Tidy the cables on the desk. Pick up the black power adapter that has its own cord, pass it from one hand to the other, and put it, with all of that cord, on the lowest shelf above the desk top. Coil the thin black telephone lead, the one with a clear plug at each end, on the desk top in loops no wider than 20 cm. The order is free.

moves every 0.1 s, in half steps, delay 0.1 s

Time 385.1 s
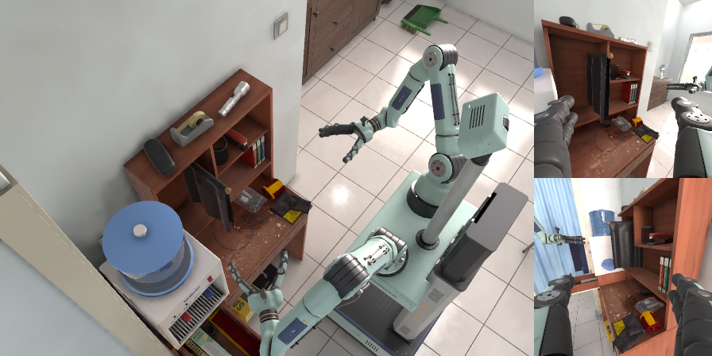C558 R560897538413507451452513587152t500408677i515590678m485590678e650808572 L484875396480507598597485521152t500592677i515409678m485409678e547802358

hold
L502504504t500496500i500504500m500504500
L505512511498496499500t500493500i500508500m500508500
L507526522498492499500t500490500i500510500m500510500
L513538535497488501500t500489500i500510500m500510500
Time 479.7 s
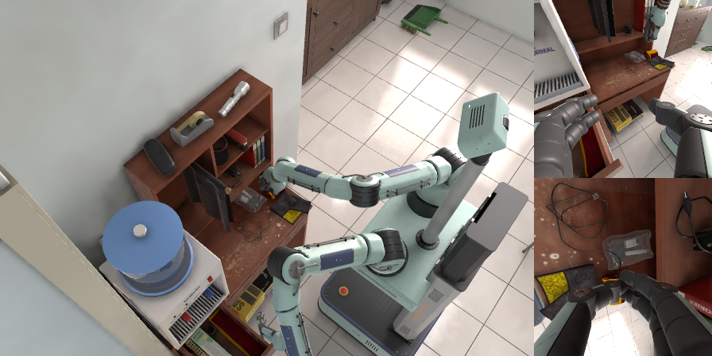C558 R484954517471592528440460570000t500497676i515504679m485505677e574859455 L500929368468553578593500538081t500553676i515449678m485449678e508831377

R446560427502496511500e500568483
R459556414498498511500e506560477
R471554408496498509500
R480552404497498508500t500520489i500482491m500485493
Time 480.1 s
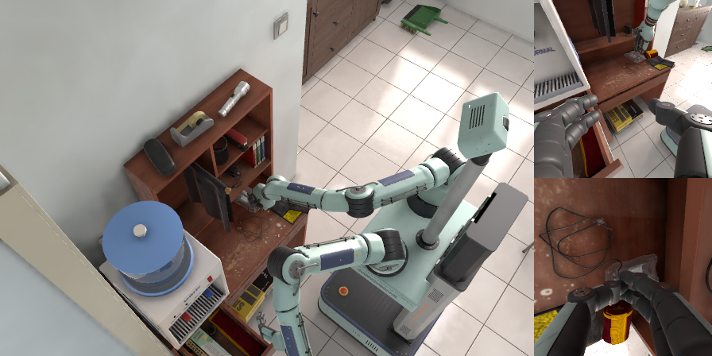C558 R473967502465589528441456568000t500497676i515504679m485505677e575872451 L500929368468553578593500538081t500553676i515449678m485449678e508831377

R486552406497498508500t500514492i500487493m500490495
R490550404496498509500t500509495i500490495m500493497
R493542418496498507500
R498528443495498504500t500510495
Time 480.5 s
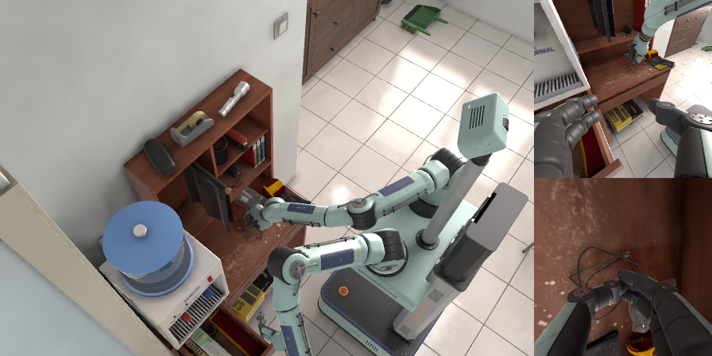C558 R470978482460588525443454568000t500497676i515504679m485505677e578882445 L500929368468553578593500538081t500553676i515449678m485449678e508831377

R499516470t500511495
R499504487499498502500t500510495
R499500497
hold
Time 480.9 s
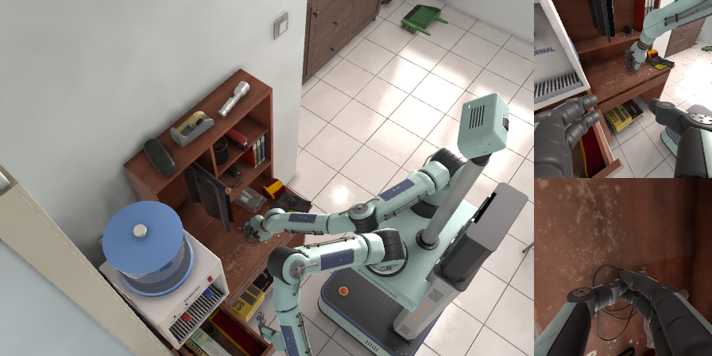C558 R470980476458588524443454568000t500497676i515504679m485505677e579884444 L500929368468553578593500538081t500553676i515449678m485449678e508831377

hold
hold
hold
Rt500506496i500494496m500497498
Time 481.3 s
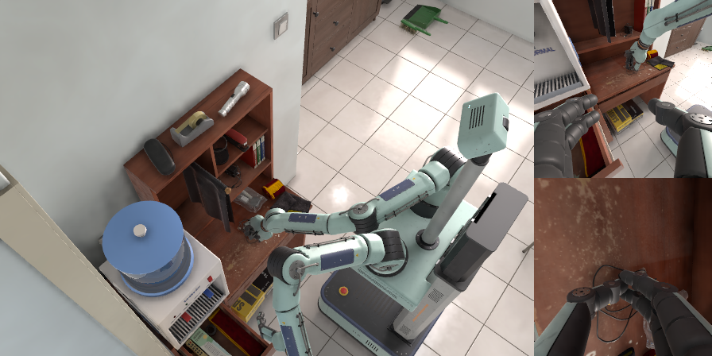C558 R470980476458588524443454568000t500497676i515504679m485505677e579884444 L500929368468553578593500538081t500553676i515449678m485449678e508831377

Rt500490500i500509499m500510500
Rt500475501i500526500m500519501
Rt500469502i500523500m500525502
Rt500469501i500528500m500529501
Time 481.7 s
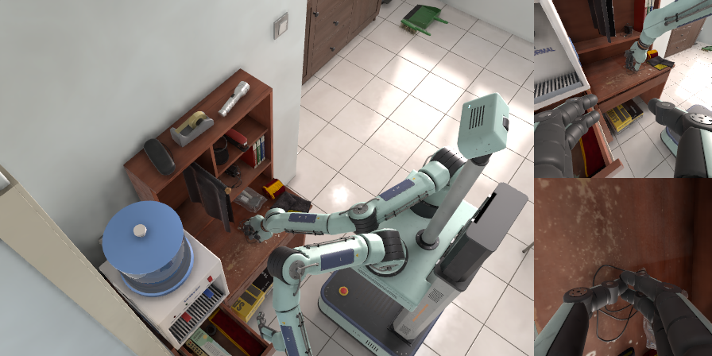C558 R470980476458588524443454568009t500484676i515516678m485515677e579884444 L500929368468553578593500538081t500553676i515449678m485449678e508831377

Rt500484500i500515500m500517500
Ri500509500
Rt500494501m500502500
Rt500494501
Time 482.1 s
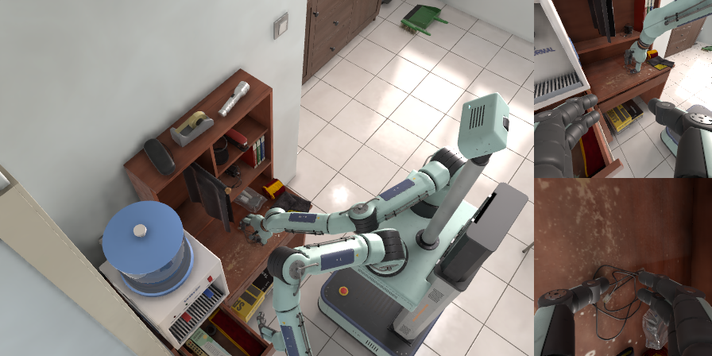C558 R470980476458588524443454568047t500466676i515535678m485536678e579883444 L500929368468553578593500538081t500553676i515449678m485449678e508831377

Rt500493501
Rt500492501e497490505
Re496486507
Re493482510
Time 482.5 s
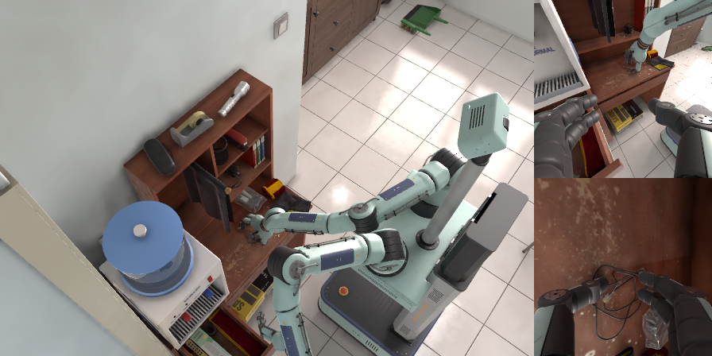C558 R470980476458588524443454568048t500465676i515535678m485536678e578881445 L500929368468553578593500538081t500553676i515449678m485449678e508831377

Rt500493502e492482512
Rt500492502e492484512
Re492486512
Re491486513
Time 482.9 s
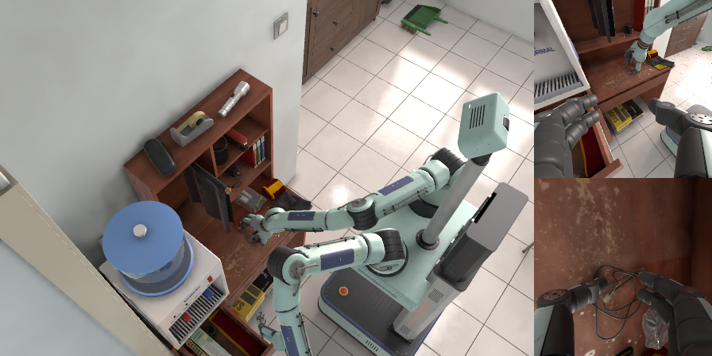C558 R470980476458588524442454568049t500464676i515535678m485536678e577877447 L500929368468553578593500538081t500553676i515449678m485449678e508831377

Re490484515
Rt500492502
hold
R503504499
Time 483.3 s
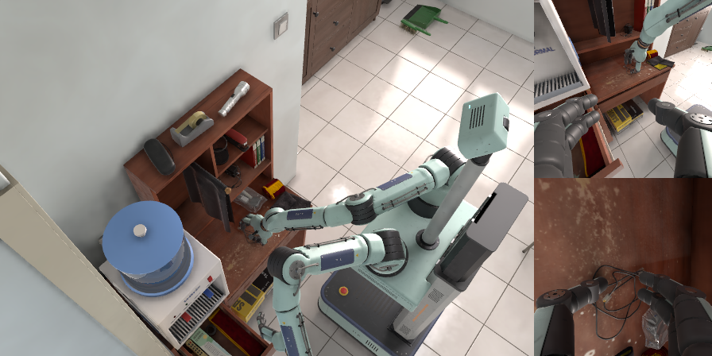C558 R470979476458588523442454568050t500464676i515535678m485536678e576875449 L500929368468553578593500538081t500553676i515449678m485449678e508831377

R506498499
R507490497
R508476496e503470495
R511462495t500499500e508460488
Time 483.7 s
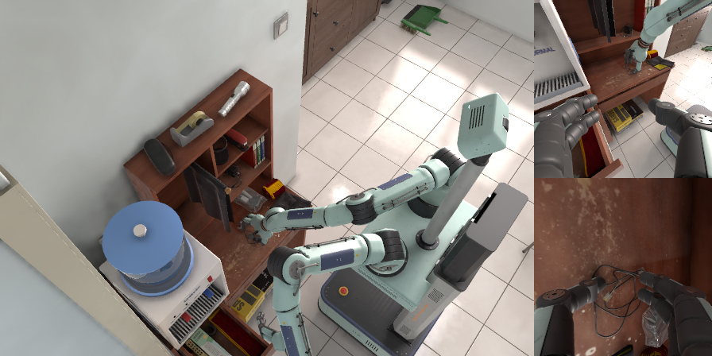C558 R471978476458588524442454568056t500457678i515535678m485536678e576871448 L500929368468553578593500538081t500553676i515449678m485449678e508831377

R516450494t500505499e513448485
R519444496t500506499e517444482
R526436498
R533428501t500503499
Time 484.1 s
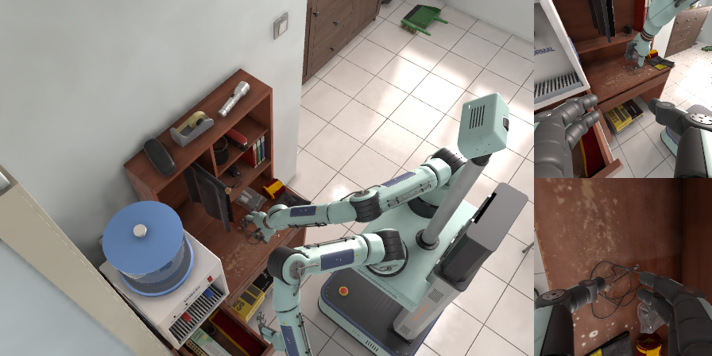C558 R474967474458588523443454568052t500461677i515535678m485536678e580859445 L500929368468553578593500538081t500553676i515449678m485449678e508831377

R542420502
R549416506
R552412506
R550414508
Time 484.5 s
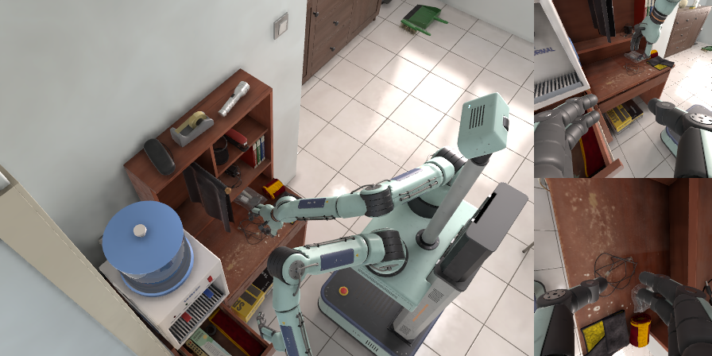C558 R483950475457587523443454568050t500463676i515535678m485536678e588840441 L500929368468553578593500538081t500553676i515449678m485449678e508831377

R543426508
R534440506
R524458504
R515474503
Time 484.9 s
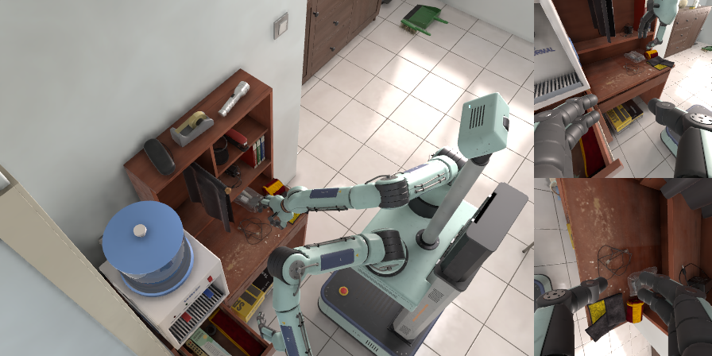C558 R492935476458588523443454568050t500463676i515535678m485536678e595828440 L500929368468553578593500538081t500553676i515449678m485449678e508831377

R506488502
R502498501
hold
hold
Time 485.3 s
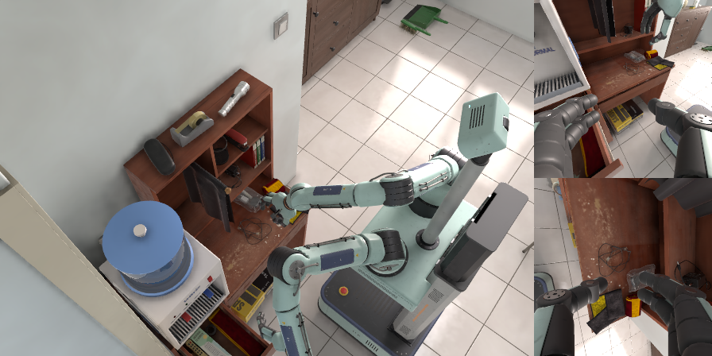C558 R493933476458588524443454568050t500463676i515535678m485536678e596827440 L500929368468553578593500538081t500553676i515449678m485449678e508831377

hold
hold
hold
hold
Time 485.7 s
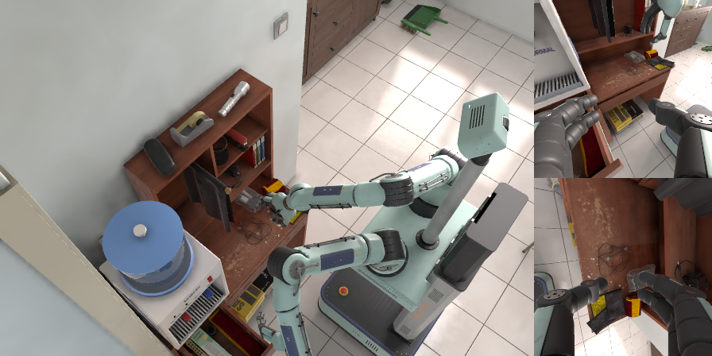C558 R493933476458588524443454568050t500463676i515535678m485536678e596827440 L500929368468553578593500538081t500553676i515449678m485449678e508831377

hold
hold
hold
hold
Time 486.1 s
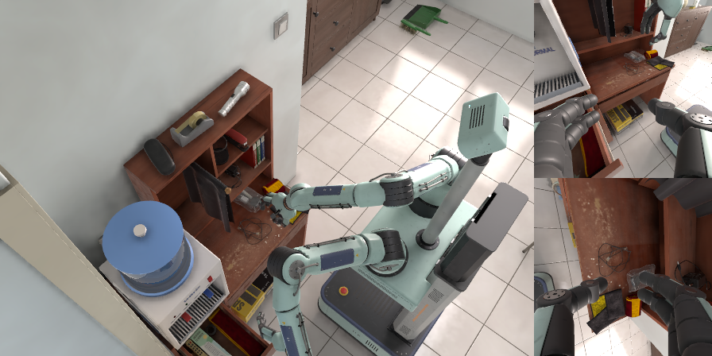C558 R493933476458588524443454568050t500463676i515535678m485536678e596827440 L500929368468553578593500538081t500553676i515449678m485449678e508831377

done
